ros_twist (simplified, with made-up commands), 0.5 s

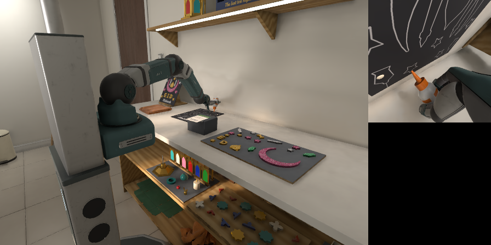R 867 264 68, 96 -27 -9, 23 92 -32, 8, tips 15 32 123, 21 55 125, 4 55 124. Base. Camera -183 -641 379, 60 73 -32, 77 -64 -2

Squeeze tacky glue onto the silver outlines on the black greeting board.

twist: {linear: {x: -0.001, y: 0.001, z: -0.004}, angular: {x: 0.00, y: 0.00, z: 0.01}}
gripper: {position: 0.000}
thumb: {thumb_x: 0.000, thumb_y: 0.000, thumb_z: 0.000}
index: {index_x: 0.000, index_y: 0.000, index_z: 0.000}
middle: {middle_x: 0.000, middle_y: 0.000, middle_z: 0.000}
cmd_vel: {linear: {x: 0.000, y: 0.000}, angular: {z: 0.000}}
